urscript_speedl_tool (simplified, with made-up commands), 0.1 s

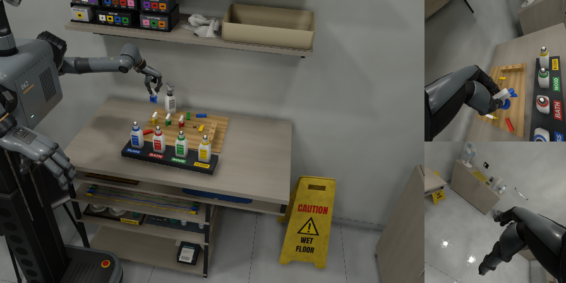R -368 602 646, 0 100 0, 99 0 -16, 96, tips 17 -13 122, 29 106 123, 6 107 125, -18 107 121. L -250 895 1560, -4 100 -5, -88 -6 -47, 8, tips 17 -32 123, 24 -56 125, 6 -57 124, -14 -43 56. Base. Camera 2051, 2 61 79, 100 -4 0

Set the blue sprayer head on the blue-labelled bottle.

right: speedl(in_tool([0.000, 0.000, 0.000, 0.00, 0.00, 0.00]), a=5)
right: rq_move(0)
right: set_thumb([0.000, 0.000, 0.000])
right: set_index([0.000, 0.000, 0.000])
right: set_middle([0.000, 0.000, 0.000])
right: set_ring([0.000, 0.000, 0.000])
left: speedl(in_tool([0.019, 0.105, 0.129, -0.26, 0.09, 0.55]), a=5)
left: rq_move(255)
left: set_thumb([0.000, 0.000, 0.000])
left: set_index([0.000, 0.000, 0.000])
left: set_middle([0.000, 0.000, 0.000])
left: set_ring([0.000, 0.000, 0.000])
set_base([0.000, 0.000, 0.00])
